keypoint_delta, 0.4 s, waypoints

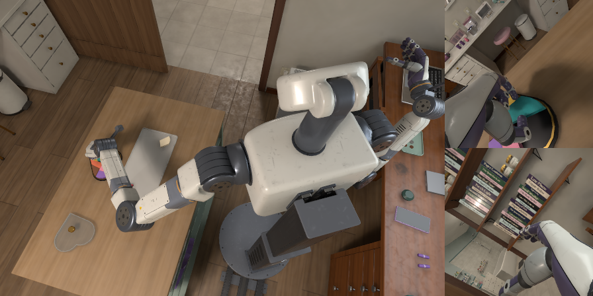R 610 696 723, -69 -9 72, 73 -3 69, 96, tips 15 -12 123, 21 106 124, 4 106 125, -13 107 122, -28 104 102. L -517 1136 528, 0 100 0, 90 0 -44, 19, tips 17 -23 107, 17 -69 108, 6 -45 63, -10 -42 56, -22 -42 51. Base. Camera 1164, 1 90 45, 100 -1 0

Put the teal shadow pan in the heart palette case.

R500500500 L501502499484500508512500496t500495498i501506498m500500500r500500500l500500500 B500500500
